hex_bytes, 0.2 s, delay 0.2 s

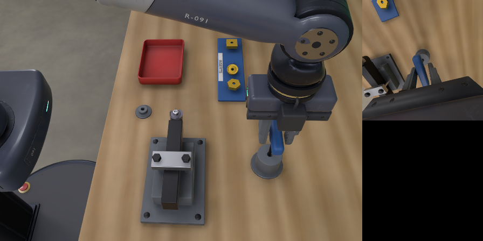R 127 454 282, 0 100 -2, 100 0 -6, 30. Base. Camera 559, -5 82 57, 100 6 0

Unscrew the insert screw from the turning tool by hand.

86D67677D7FA80CB37B9B800800800
